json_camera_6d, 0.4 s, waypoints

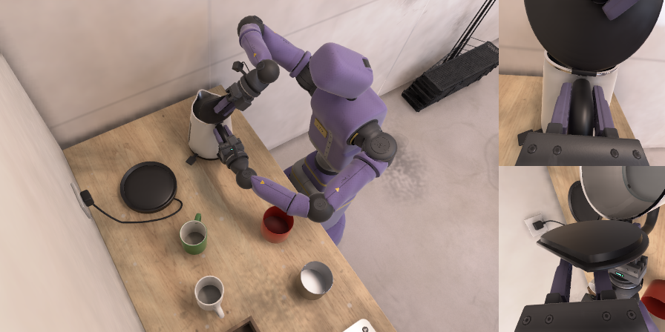R -79 -161 1184, -72 52 47, 62 16 77, 23. L -86 -107 1267, -44 -80 40, 89 -35 27, 24. Camera 1240, 8 -48 -87
{"right": {"position": [-0.079, -0.161, 1.184], "rotation": [-0.323, -0.841, 0.433, 0.617, 0.160, 0.771], "gripper": 0.023}, "left": {"position": [-0.086, -0.107, 1.267], "rotation": [0.078, -0.480, -0.874, 0.894, -0.353, 0.274], "gripper": 0.024}}

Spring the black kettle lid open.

{"right": {"position": [-0.079, -0.160, 1.185], "rotation": [-0.329, -0.840, 0.432, 0.619, 0.154, 0.771], "gripper": 0.041}, "left": {"position": [-0.085, -0.110, 1.268], "rotation": [0.076, -0.484, -0.872, 0.902, -0.339, 0.267], "gripper": 0.000}}
